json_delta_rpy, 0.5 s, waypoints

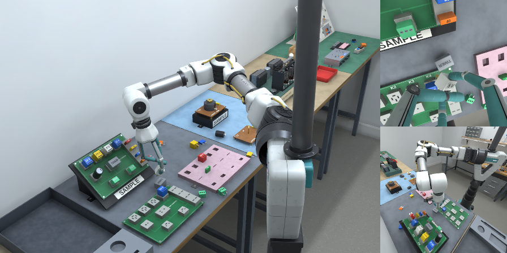R 459 -356 112, -19 -5 -98, -95 -26 20, 36, tips 0 34 178, 18 7 203, -18 7 203. Base. Camera 147 977 1118, 12 -85 -52, -99 -13 -2

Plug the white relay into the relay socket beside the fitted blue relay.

{"arm": {"position": {"x": 6.0, "y": 76.8, "z": -5.3}, "rotation": {"roll": -6.2, "pitch": 21.1, "yaw": 28.5}, "grip": 0.12, "thumb": {"thumb_x": 0.0, "thumb_y": 0.1, "thumb_z": -0.1}, "index": {"index_x": -14.5, "index_y": -2.6, "index_z": -3.8}, "middle": {"middle_x": 13.7, "middle_y": -2.6, "middle_z": -3.5}}}
